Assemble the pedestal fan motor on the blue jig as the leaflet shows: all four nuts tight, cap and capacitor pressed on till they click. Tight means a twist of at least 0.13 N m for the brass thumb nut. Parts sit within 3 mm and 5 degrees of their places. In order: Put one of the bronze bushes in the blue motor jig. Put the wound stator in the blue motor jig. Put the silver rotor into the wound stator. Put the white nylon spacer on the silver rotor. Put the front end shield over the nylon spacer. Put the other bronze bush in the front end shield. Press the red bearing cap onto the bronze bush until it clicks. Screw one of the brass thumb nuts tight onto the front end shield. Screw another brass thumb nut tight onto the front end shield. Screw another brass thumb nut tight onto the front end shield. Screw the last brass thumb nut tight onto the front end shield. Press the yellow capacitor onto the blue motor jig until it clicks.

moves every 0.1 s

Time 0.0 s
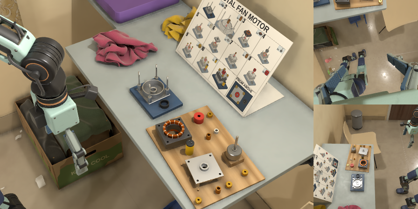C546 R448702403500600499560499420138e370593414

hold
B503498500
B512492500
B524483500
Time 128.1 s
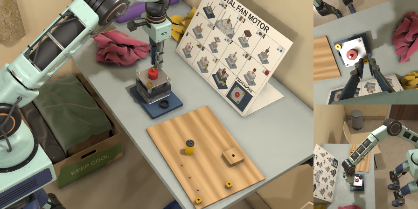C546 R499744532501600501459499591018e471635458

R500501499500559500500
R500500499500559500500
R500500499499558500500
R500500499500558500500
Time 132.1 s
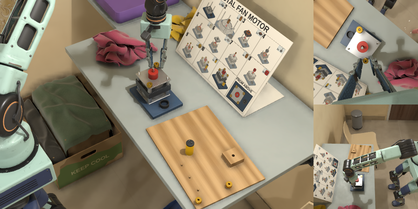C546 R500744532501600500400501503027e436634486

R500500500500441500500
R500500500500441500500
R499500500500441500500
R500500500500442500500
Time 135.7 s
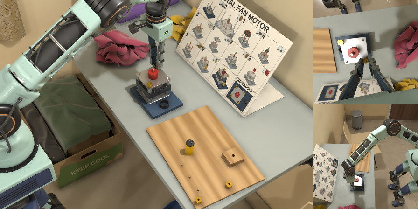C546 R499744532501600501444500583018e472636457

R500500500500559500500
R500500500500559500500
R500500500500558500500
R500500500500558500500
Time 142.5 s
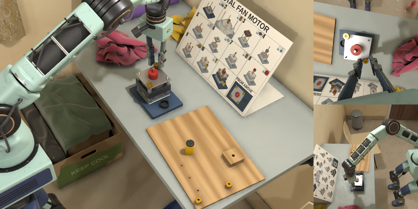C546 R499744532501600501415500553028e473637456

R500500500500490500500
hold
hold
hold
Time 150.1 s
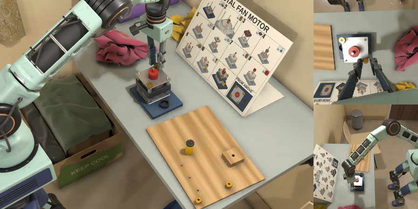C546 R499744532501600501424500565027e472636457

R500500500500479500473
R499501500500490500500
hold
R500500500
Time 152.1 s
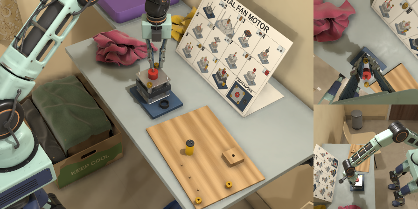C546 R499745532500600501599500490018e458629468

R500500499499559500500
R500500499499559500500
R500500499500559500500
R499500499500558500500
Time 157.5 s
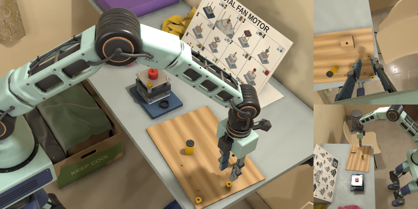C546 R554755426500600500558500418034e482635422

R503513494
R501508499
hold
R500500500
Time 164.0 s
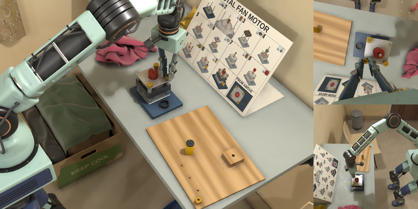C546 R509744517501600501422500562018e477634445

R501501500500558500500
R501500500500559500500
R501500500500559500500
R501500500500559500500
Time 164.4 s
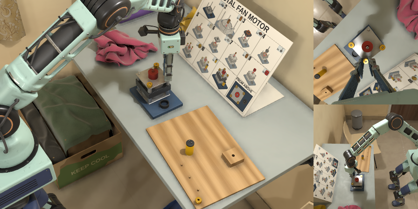C546 R509744517500600501499499600017e472630449

R500500500499559500500
R500500500499559500500
R500500500499559500500
R500500500499559500500
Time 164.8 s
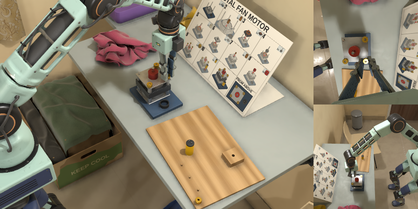C546 R509744517500600501578499563017e467628455

R500500500499558500500
R500500499499559500500
R500500499499559500500
R500500500499559500500
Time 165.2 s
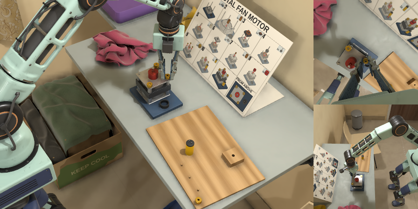C546 R509744517500600500598500480017e461626461

R500500500500559500500
R500500500500558500500
R500500500500559500500
R500500500500559500500
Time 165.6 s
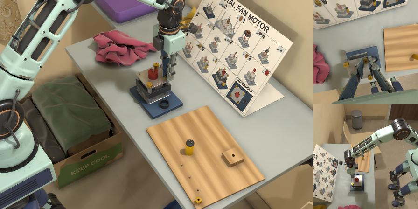C546 R509744517500600500545500411017e456626466

R500500500500559500500
R500500500500558500500
R500500500499558499500
R500500500499559499500
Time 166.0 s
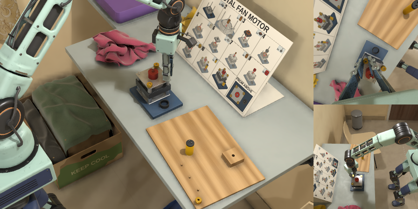C546 R509744517500600500460500408017e451627472

R500500500500560500500
R500500500500559500500
R500500501500558499500
R500500501500559499500
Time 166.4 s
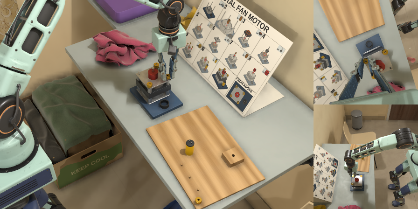C546 R509744516500600500403500474017e445629478

R500500501500559500500
R500500501500559500500
R501500500500558499500
R501500500500554499500
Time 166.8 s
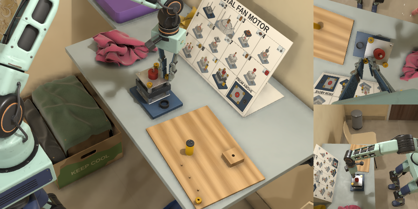C546 R509744516501600500419501559017e440632483

R501499500500534500500
R501499500500512500500
hold
hold
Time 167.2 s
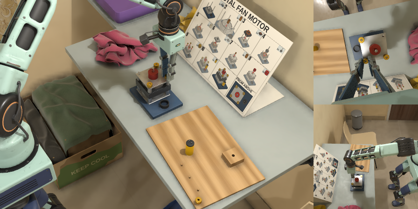C546 R509744516500600500441501581017e439633485

R501500500500500500510
hold
R500500500
hold
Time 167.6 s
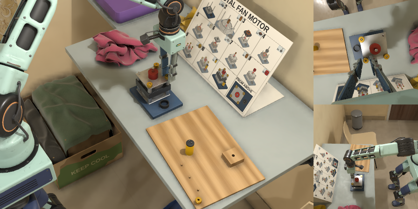C546 R510744516500600500441501581028e439633485

R499500500500497500500
R499500500500482500500
R500500500500465500500
R500500500500453500500
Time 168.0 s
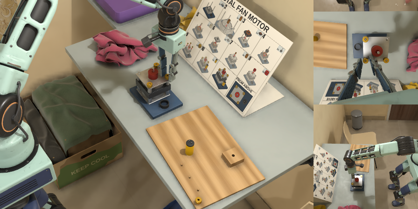C546 R509744517500600500422501562028e440632483

R500500500500445500500
R500500500500442500500
R500500500500441500500
R500500500500442500500
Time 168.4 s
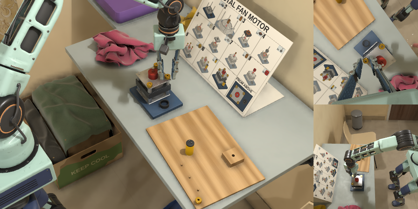C546 R509744517501600500402500482028e445629478

R500500500500441500500
R500500499500441500500
R500500500500441500500
R500499500500441500500
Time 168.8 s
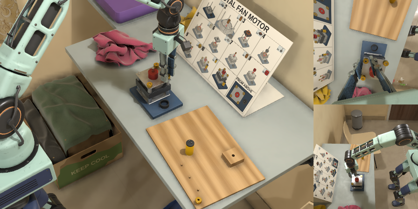C546 R509744517501600500453500412028e450627472

R500500500500441501500
R500500499500441501500
R500500500500441500500
R499500500500441500500
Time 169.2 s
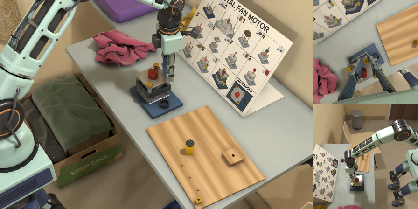C546 R509744517501600500539500408028e456626466

R500500500500441500500
R501500500500442500500
R500500500500442500500
R500500500500441500500
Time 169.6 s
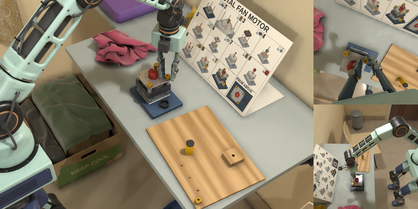C546 R509744517501600500596499473028e461626461

R500501500500441500500
R500501500500441500500
R500500500500441500500
R500499500500441500500
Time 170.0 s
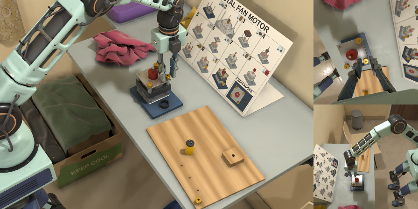C546 R509744517501600500581499558028e467628455

R500500500500442500500
R500501500500441500500
R500500500500441500500
R500500500500441500500
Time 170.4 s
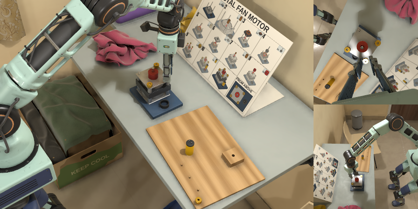C546 R509744517501600500506500600028e472630450

R499500500500443500500
R500500500500447500500
R500500500500454500500
R500501500500467500500
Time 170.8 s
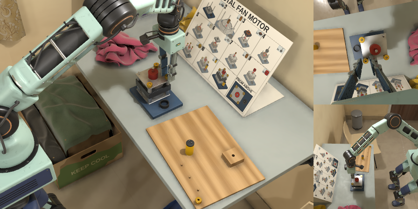C546 R509744517501600500433500574028e476634445

R500500500500479500473
R500500500500490500500
hold
hold
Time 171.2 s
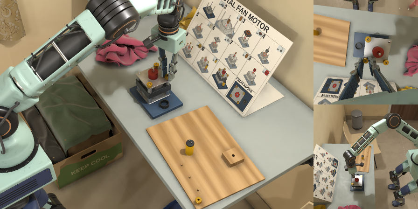C546 R509744518501600500420501559018e477634444

hold
hold
R500500500500504500500
R500500500500525500500
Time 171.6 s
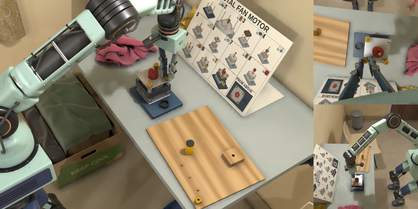C546 R509744518501600501421500561018e477634445

R500501500500547500500
R500501500500557500500
R500500500500559500500
R500500500500559500500
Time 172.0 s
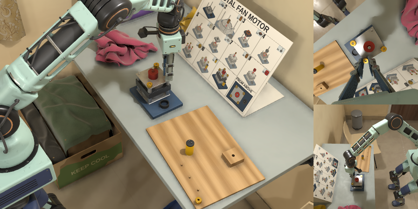C546 R509744517501600500489500599018e473631449

R500500500500558500500
R500500500500558500500
R500500500500559500500
R500500500500558500500
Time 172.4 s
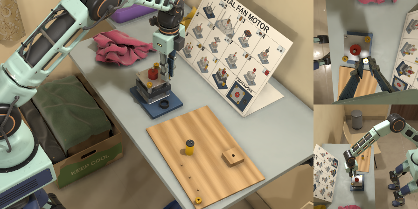C546 R509744517500600500570499572018e467628454

R500500500500559500500
R500500500500559500500
R500500501499559500500
R500500501499559500500
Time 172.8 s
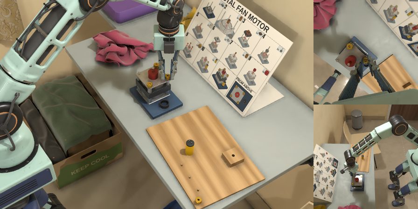C546 R509744517500600500600500490018e462626460

R500500500500558500500
R500500500500558500500
R500500500500559500500
R500500500500559500500
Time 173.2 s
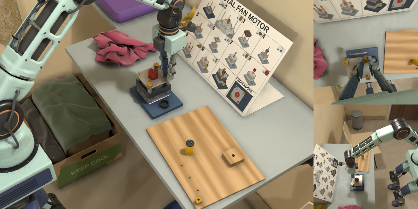C546 R509744517500600500555500417018e457626465

R500500500500559500500
R500500500500558500500
R500500500500559500500
R500500500500559500500
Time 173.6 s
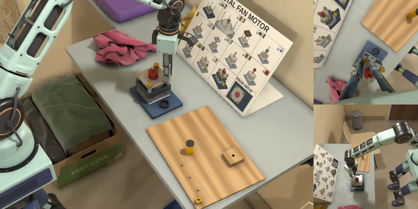C546 R509744517500600500470500405018e451626471

R500500500499559500500
R500500500499559500500
R500500500499559500500
R500500500500558500500
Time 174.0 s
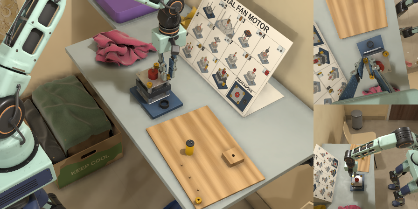C546 R509744517500600500407500464018e446628477

R500500500500559500500
R500500500499559500500
R500500500499559500500
R500500500499559500500
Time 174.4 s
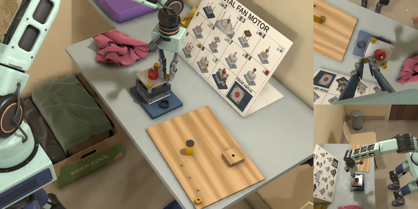C546 R509744517500600500413500550018e441631482

R500500500500555500500
R500500500500534500500
hold
R500500500500502500500
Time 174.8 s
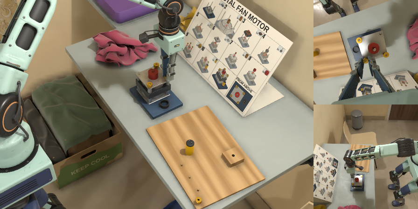C546 R510744516500600500450500587018e439634485

hold
hold
R500500500500500500510
R500500500500500500509
